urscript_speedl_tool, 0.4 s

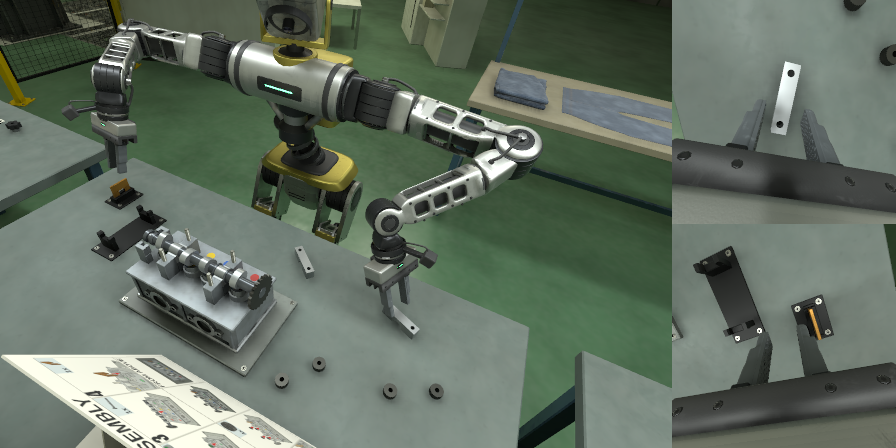R -508 550 761, -11 96 -26, -83 5 56, 30. L 187 631 443, 27 91 -30, -75 1 -66, 41. Base. Camera 681, 6 68 73, 100 -9 0

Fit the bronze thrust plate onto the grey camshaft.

speedl(in_tool([-0.044, 0.091, 0.103, -0.02, 0.03, -0.29]), a=5) # right
rq_move(186) # right
speedl(in_tool([0.000, 0.000, 0.000, 0.00, 0.00, 0.00]), a=5) # left
rq_move(159) # left
set_base([0.000, 0.000, 0.000])
